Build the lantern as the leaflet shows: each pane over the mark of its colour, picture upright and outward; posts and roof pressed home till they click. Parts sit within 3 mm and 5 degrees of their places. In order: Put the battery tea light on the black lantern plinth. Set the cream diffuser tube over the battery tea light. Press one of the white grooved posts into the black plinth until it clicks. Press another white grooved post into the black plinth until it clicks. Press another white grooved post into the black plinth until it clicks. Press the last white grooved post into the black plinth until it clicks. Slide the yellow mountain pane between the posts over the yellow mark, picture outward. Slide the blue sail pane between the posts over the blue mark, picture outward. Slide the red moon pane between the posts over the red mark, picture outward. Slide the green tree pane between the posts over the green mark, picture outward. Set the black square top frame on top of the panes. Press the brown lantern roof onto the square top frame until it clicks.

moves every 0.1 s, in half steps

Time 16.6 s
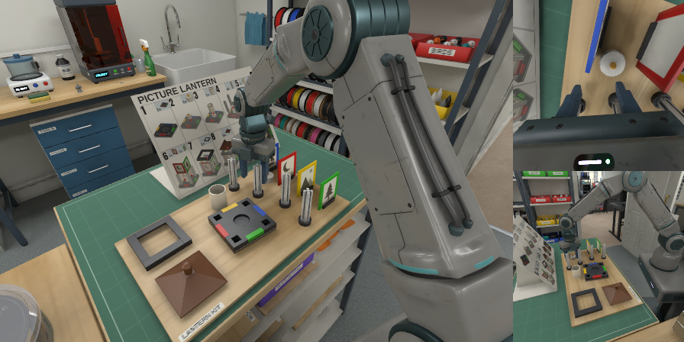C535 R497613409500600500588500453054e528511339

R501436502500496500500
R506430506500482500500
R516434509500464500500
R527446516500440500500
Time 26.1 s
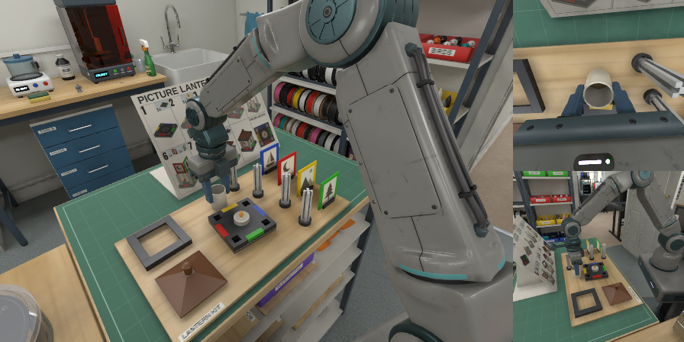C535 R473612387500600500573500569043e527508334

R501472497
R506442494
R518420479
R529418464
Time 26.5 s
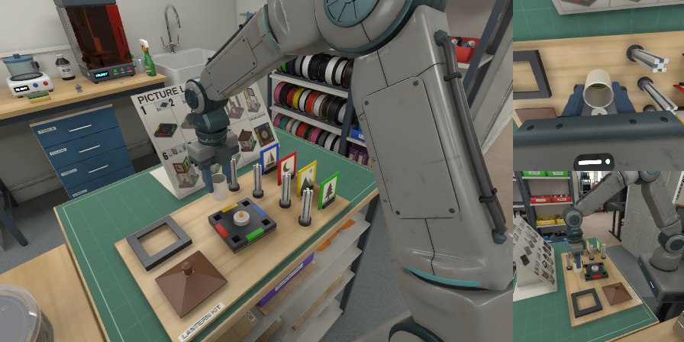C535 R476599384500600500573500569043e530503328

R544428446
R555450433
R555492433
R549532442
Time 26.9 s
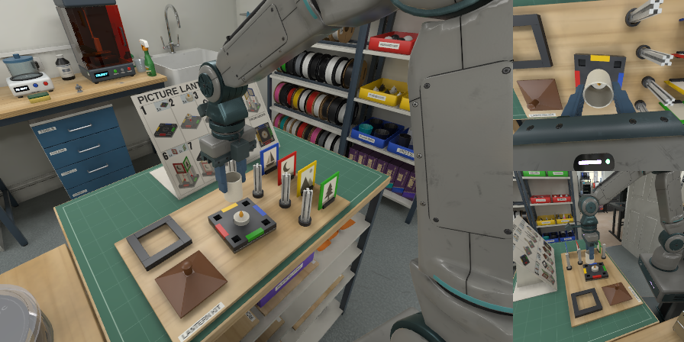C535 R486593370500600501573500569043e538494313

R531554463
R513552484
R501534497
hold
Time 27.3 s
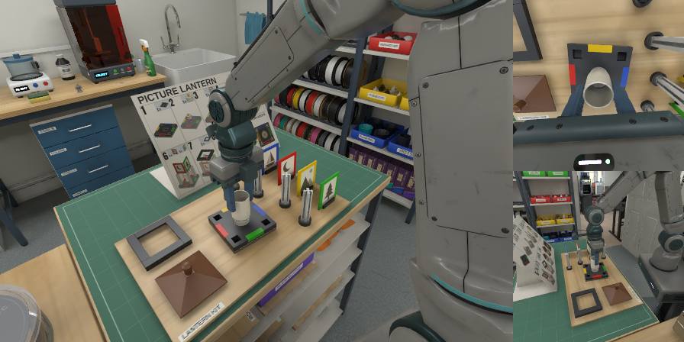C535 R489602367500600500573500569043e538494313

hold
hold
R500500500
R502504499
R502506499
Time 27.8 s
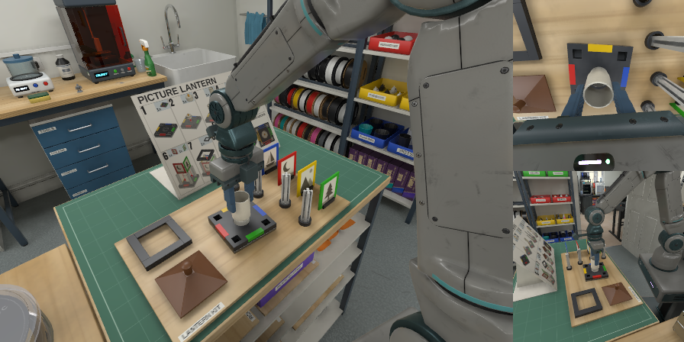C535 R489602367500600500573500569043e538494313

R502508499
R500510500
R500510500
R500512500
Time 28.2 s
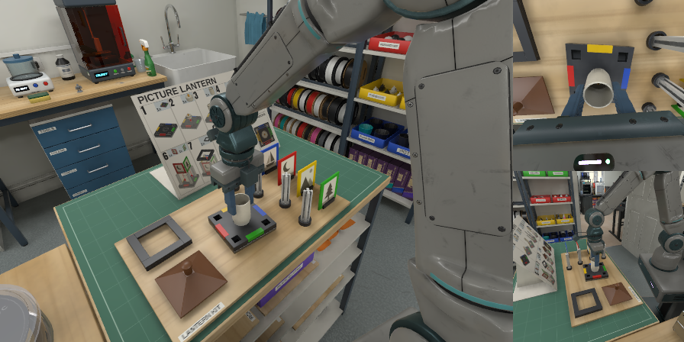C535 R489604367500600500573500569043e538495314

R500512500
R500512500
R500508500
hold
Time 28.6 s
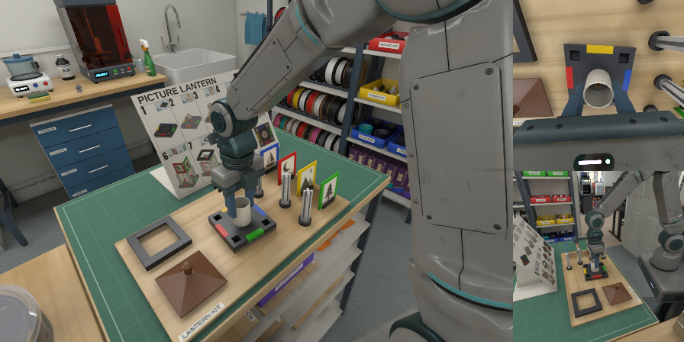C535 R489606367500600500573500569043e537495315

hold
R500500500500500500513
hold
hold
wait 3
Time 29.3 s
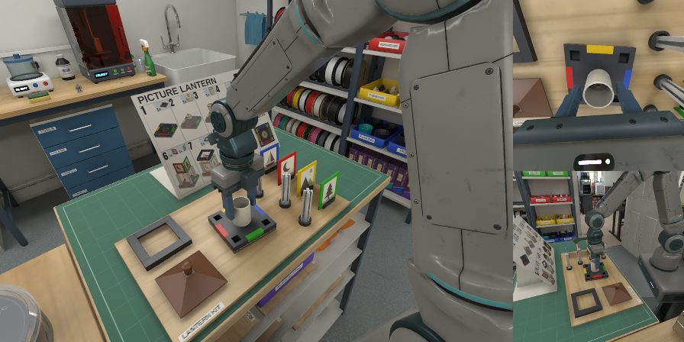C535 R489606367500600500573500569056e537495315

R502472499
R504442501
R515416501
R530412502500502500478
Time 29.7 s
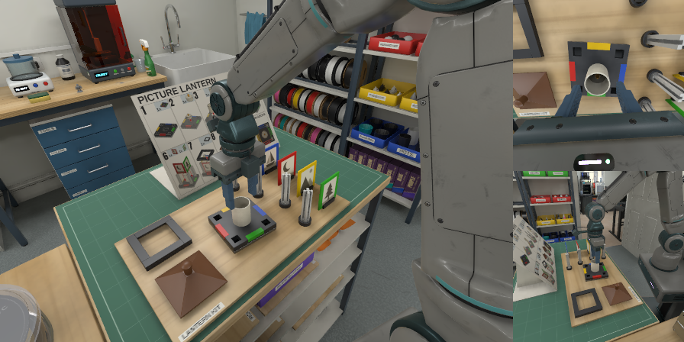C535 R491596367500600500573500569056e540492309

R556424503
R582446504500504500500
R598474505
R603496503499504498500
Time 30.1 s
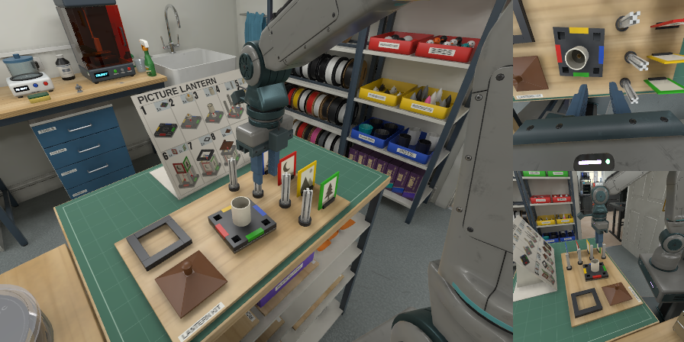C535 R504584368500600501574500567034e546489298

R603512503499504498500
R597522503500504500500
R571534502500504500500
R539540501
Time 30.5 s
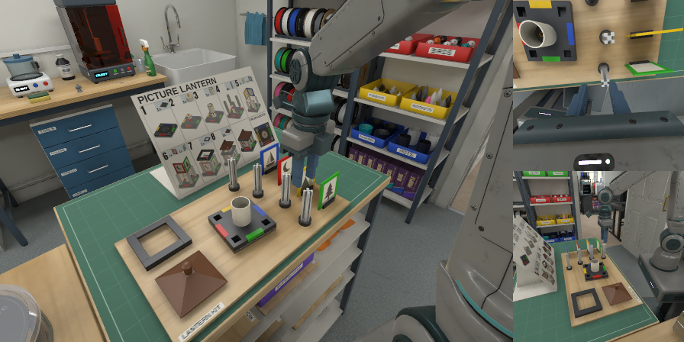C535 R526588368499600500576500565034e549488295

R515530501
hold
hold
hold
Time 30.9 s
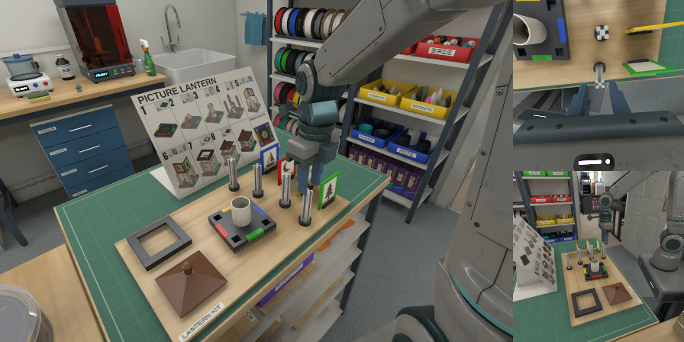C535 R528592368500600500576500565034e549488296

R499510503
R499522504502498499500
R501532504
R501536504500498500500
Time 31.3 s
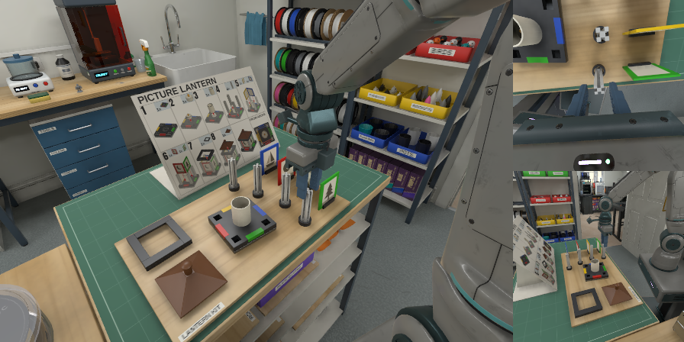C535 R528597369500600501576499565034e549489299

R501534502
R500526500
R499516498
R500510500
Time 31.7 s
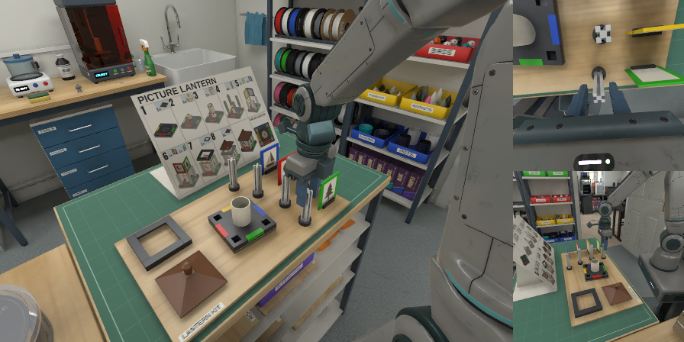C535 R528602369500600500575500566034e548490303

hold
R500502500
hold
hold
R500500500500500500466
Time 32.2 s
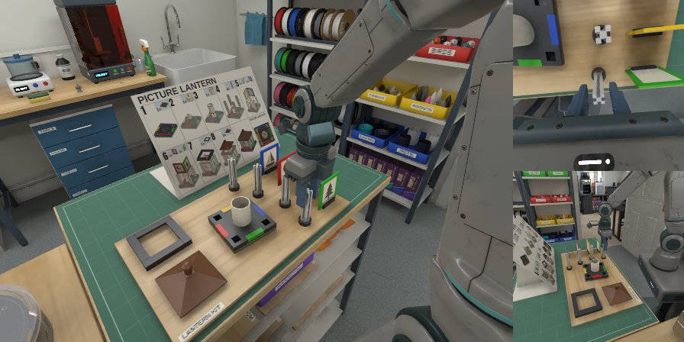C535 R528603369500600501575499566034e548490303

hold
hold
hold
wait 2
R500470500
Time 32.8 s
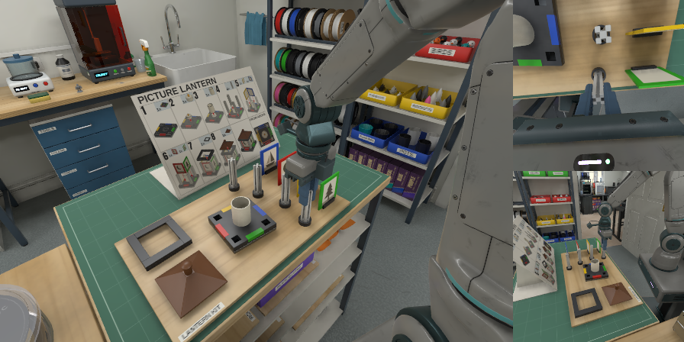C535 R528603369500600501575499566016e548490303

R493442498
R465434487500502500500
R435446475500504500500
R413464466500506500500
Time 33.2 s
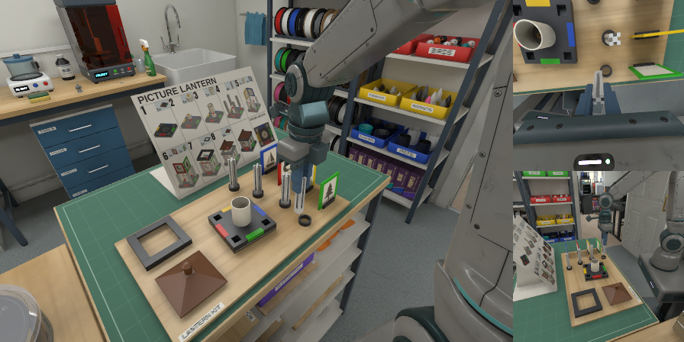C535 R521591367500600501576499565016e548488295

R405480460500508500500
R401490462500508500500
R401494462498506501500
R402504459498506501500
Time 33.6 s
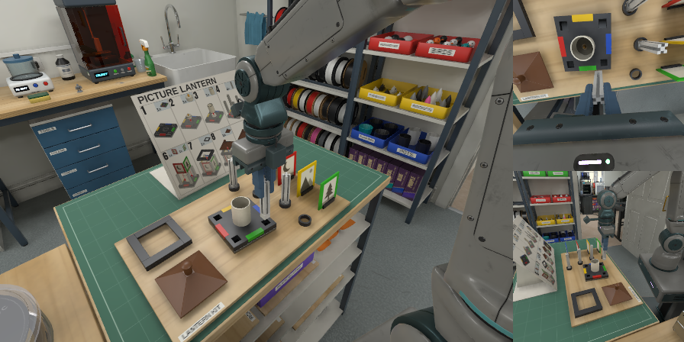C535 R500588358501600501580499560016e545488294

R410518463500506500500
R438534476501504502500
R470544488
R492532496
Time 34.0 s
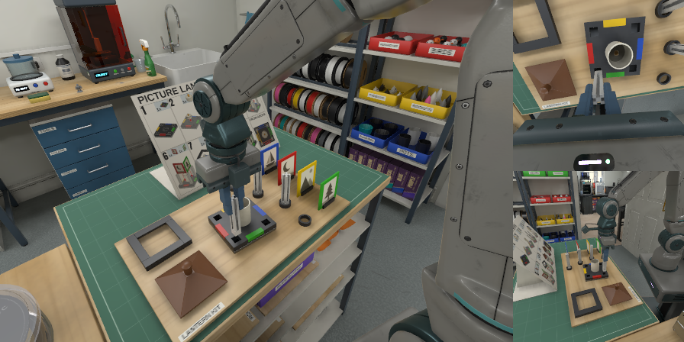C535 R487593353501600501581499558016e540490300

hold
hold
hold
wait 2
R500502500
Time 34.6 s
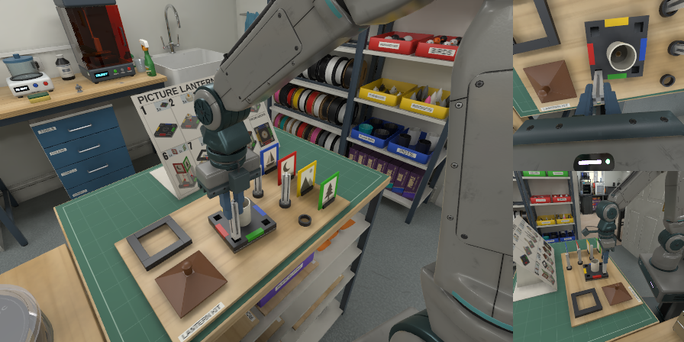C535 R486595353500600501581499558016e540490301

R500506500
R500508500
R500508500
R502510499
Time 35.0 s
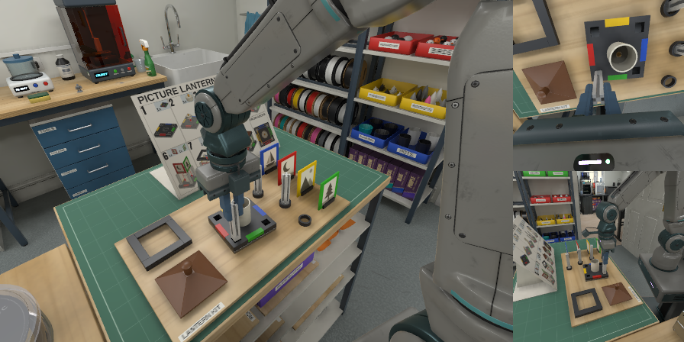C535 R486597353500600501581499558016e539490301

R502512499
R500512500
R500510500
R500510500e502502512
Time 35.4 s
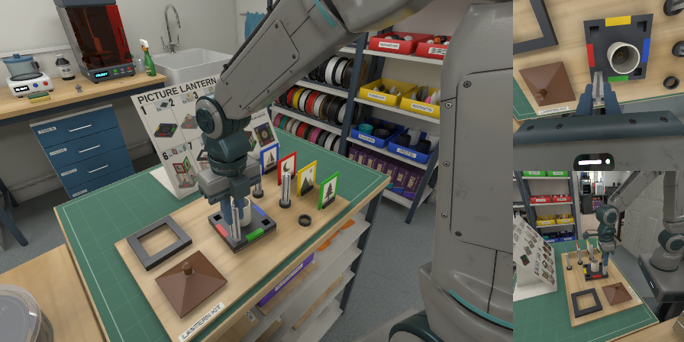C535 R486599353500600501581499558016e539491303

R500512500
R501512502
R500512500
R500518500500502500500
